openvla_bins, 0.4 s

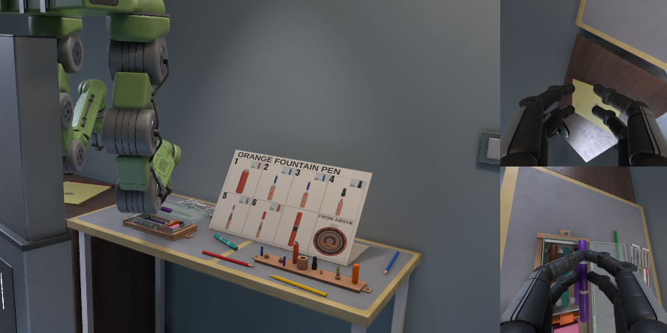R -322 118 1677, -29 60 74, 51 -56 65, 0, tips 18 -4 146, 18 9 146, -18 12 147, -18 -14 146. L -532 -83 1885, -2 67 74, -18 73 -66, 25, tips 18 21 147, 18 -20 147, -18 -21 147, -18 21 147. Base. Camera 598, 4 -97 -23

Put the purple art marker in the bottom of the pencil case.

129 145 134 128 128 128 0 128 128 128 128 128 128 128 128 128 128 128 128 128 128 128 128 128 128 51 128 128 128 128 128 128 128 128 128 128 128 128 128 128 128
